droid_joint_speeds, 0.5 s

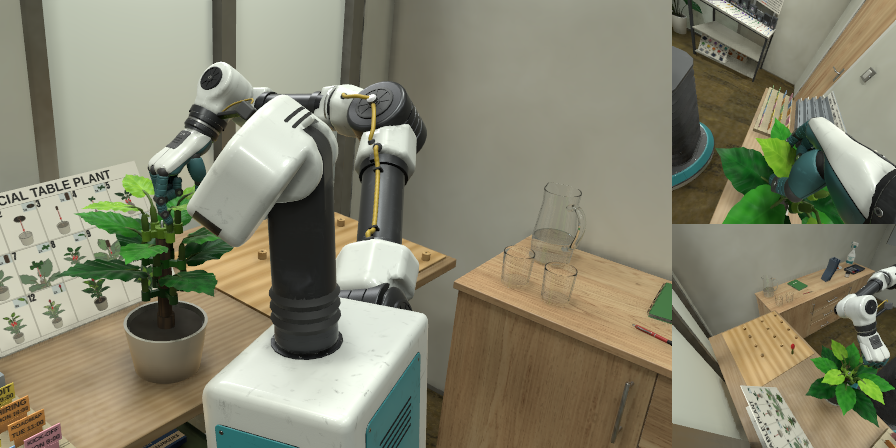R joints -14 126 76 -11 78 100, 446 -373 341, -12 9 -99, 45 90 2, 22, tips 16 20 124, 16 69 125, 6 44 65, -10 42 57, -22 41 52. Torso joints 273. Base. Camera -237 531 823, 37 -84 -40, -90 -43 6

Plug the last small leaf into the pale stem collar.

[-0.01, 0.00, 0.00, 0.00, 0.00, 0.00, 0.93, -0.001, -0.004, 0.001, -0.001, 0.005, 0.002, 0.000, 0.000, 0.000, 0.000, 0.000, 0.000, 0.000, 0.000, 0.000, 0.000, 0.000, 0.000, 0.000]
